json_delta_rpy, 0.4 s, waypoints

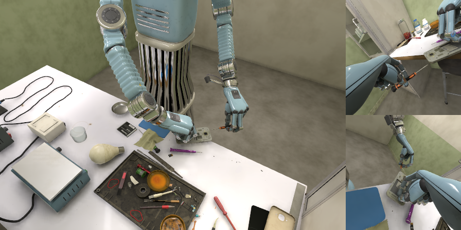R 308 267 21, 7 -9 -99, -61 78 -11, 0, tips 17 77 125, 26 89 127, 6 87 125, -10 65 57, -22 62 51. L 129 397 -6, 16 -7 -99, -65 -76 -5, 6, tips 16 -79 126, 25 -101 127, 6 -101 127, -10 -64 58, -22 -62 51. Camera 772 489 679, -60 -34 -72, -51 86 2

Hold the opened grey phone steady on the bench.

{"right": {"position": {"x": -1.6, "y": -1.4, "z": -12.2}, "rotation": {"roll": 0.9, "pitch": 0.3, "yaw": 0.2}, "thumb": {"thumb_x": 0.4, "thumb_y": 5.9, "thumb_z": -2.5}, "index": {"index_x": -1.4, "index_y": -4.2, "index_z": -1.5}, "middle": {"middle_x": -0.1, "middle_y": -1.4, "middle_z": -0.8}, "ring": {"ring_x": 0.4, "ring_y": 0.3, "ring_z": 0.3}, "little": {"little_x": 0.0, "little_y": 0.1, "little_z": 0.4}}, "left": {"position": {"x": 3.7, "y": -2.1, "z": 1.8}, "rotation": {"roll": -0.1, "pitch": 0.1, "yaw": 0.0}, "grip": 0.00, "thumb": {"thumb_x": 2.0, "thumb_y": -15.3, "thumb_z": -6.1}, "index": {"index_x": -1.7, "index_y": 10.8, "index_z": -3.6}, "middle": {"middle_x": -0.3, "middle_y": 10.5, "middle_z": -4.3}, "ring": {"ring_x": -0.4, "ring_y": -0.5, "ring_z": 0.0}, "little": {"little_x": 0.7, "little_y": 0.1, "little_z": -0.3}}}
